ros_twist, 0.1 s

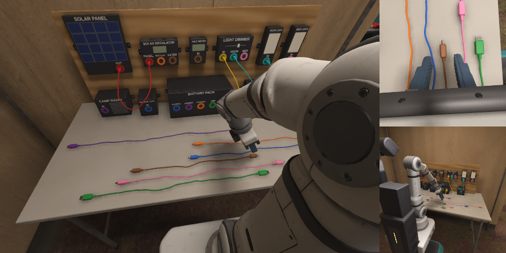R 353 -143 82, 0 -50 -86, -100 -2 1, 33. Base. Head -8 44. Camera 5 138 550, 71 -10 -70, -14 -99 0

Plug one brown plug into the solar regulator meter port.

twist: {linear: {x: -0.004, y: -0.039, z: -0.061}, angular: {x: 0.00, y: 0.00, z: -0.11}}
gripper: {position: 0.025}
cmd_vel: {linear: {x: 0.000, y: 0.000}, angular: {z: 0.00}}
head: {pan: 0.00, tilt: 0.00}
